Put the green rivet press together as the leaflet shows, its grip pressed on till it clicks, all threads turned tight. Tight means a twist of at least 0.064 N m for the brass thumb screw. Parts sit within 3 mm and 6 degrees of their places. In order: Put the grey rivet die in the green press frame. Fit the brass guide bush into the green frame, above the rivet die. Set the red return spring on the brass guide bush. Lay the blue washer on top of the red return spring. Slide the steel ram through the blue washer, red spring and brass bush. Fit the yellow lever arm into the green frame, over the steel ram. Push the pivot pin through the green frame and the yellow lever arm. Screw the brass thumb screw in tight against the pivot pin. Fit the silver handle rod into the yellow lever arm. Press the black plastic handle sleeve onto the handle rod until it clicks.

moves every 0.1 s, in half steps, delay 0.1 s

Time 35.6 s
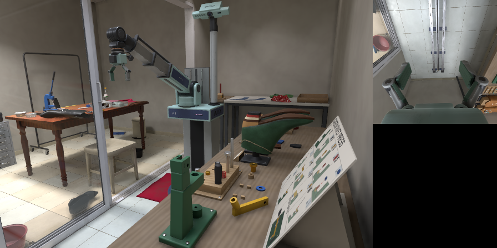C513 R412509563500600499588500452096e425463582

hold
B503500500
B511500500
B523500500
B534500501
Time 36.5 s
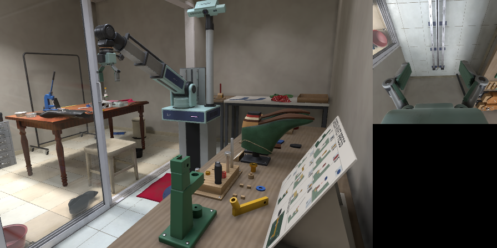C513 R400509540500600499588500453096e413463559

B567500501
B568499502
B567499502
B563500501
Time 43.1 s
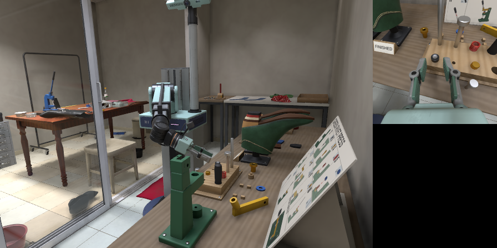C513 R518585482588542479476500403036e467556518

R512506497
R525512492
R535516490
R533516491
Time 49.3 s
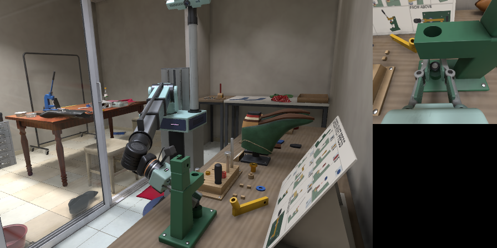C513 R501586402580542457453500412021e456558451

R501512502
R499512503
R499508503
hold
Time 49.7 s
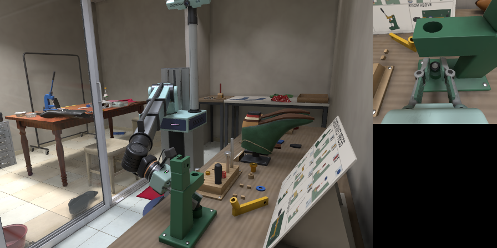C513 R501588402580542457453500412021e456560451

hold
hold
R501502502500500500524
hold
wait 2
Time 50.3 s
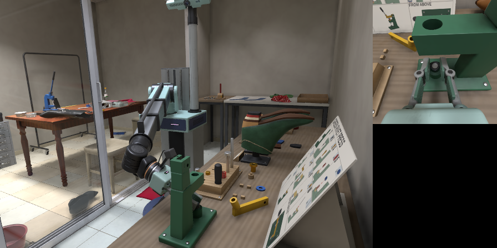C513 R501589402580542457453500412030e456560451

hold
hold
R491494504
R475486512
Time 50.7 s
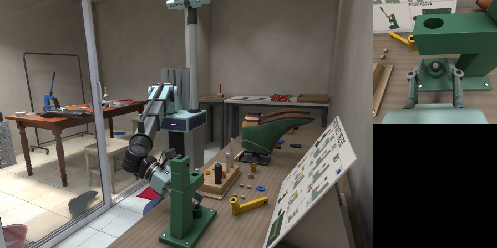C513 R501588402580542457453500412045e456560451

R460472528502500504500
R453458546505498511500
R470444567507496519500
R499434582510494526500
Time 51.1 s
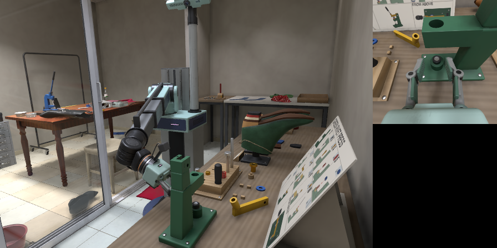C513 R494582409578547459453499411045e451552457

R530432592512494530500
R553434594512492530500
R567438594510492531500
R575444593510492531500
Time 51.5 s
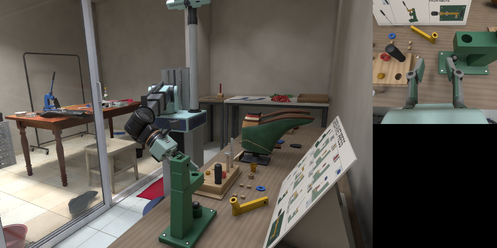C513 R503570426569564466458497409045e461535469

R580448590513494532500
R586452588513494532500
R589456586512494530500
R592462587512492530500
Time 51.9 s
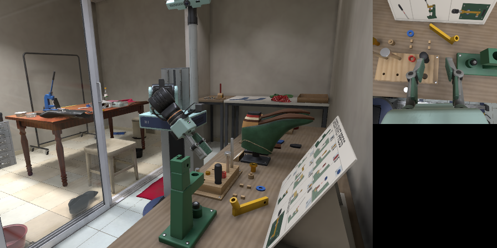C513 R515562439558576472461496408045e479521480

R595468588512492530500
R596472585512494530500
R598478586512494530500
R600484585512494530500
